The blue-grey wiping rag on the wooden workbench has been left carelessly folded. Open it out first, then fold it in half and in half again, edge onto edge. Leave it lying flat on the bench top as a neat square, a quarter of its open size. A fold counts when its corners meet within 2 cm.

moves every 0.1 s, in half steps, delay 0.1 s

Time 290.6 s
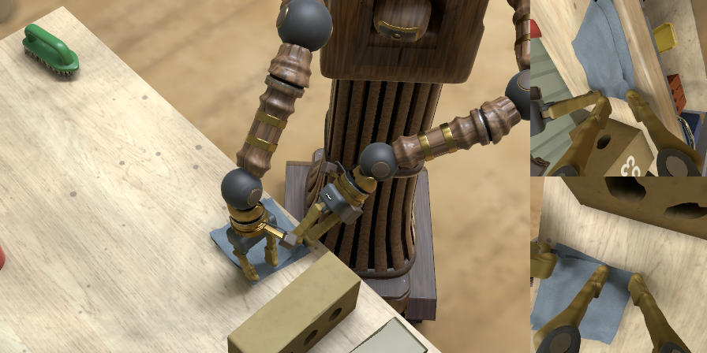C555 R499845444517597482426500433049e518744513 L519844459436568464559573533041e623778502

R490392515500500486500 L548412536501500498531e553448496
R491398518499498483534 L555414537501500498537
R492416516498498485500 L550428537
R493438515499498487500 L542444531
R496464510 L526468522
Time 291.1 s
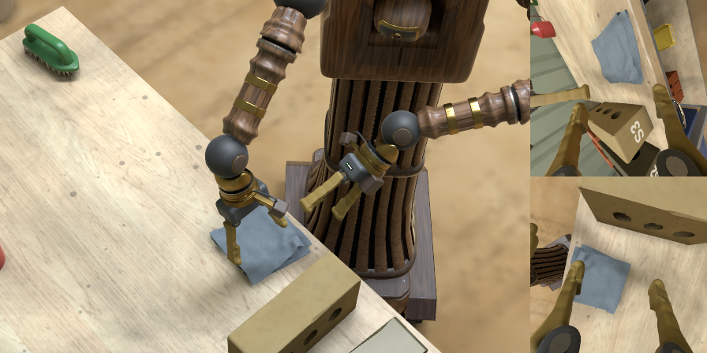C555 R497825446526595481427507432100e514732519 L528827465436568464559573533100e636767502

R498480506499500494500 L515486514
hold
hold
hold
hold
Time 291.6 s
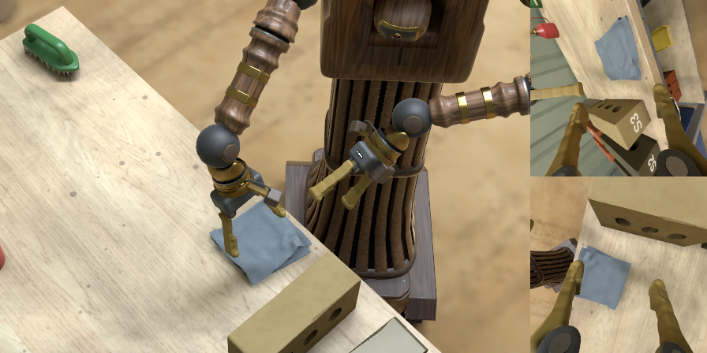C555 R497822447529594481427509432100e513731520 L531824466436568464559573534100e638765502

hold
hold
hold
hold
hold
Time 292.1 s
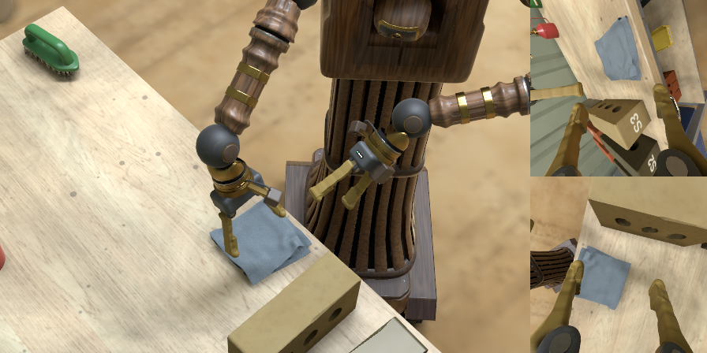C555 R497822447529594481427509432100e513731520 L531824466436568464559573534100e638765502

hold
hold
hold
hold
hold
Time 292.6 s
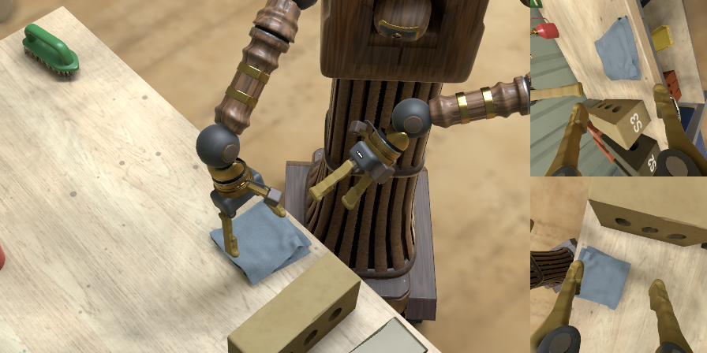C555 R497822447529594481427509432100e513731520 L531824466436568464559573534100e638765502

done
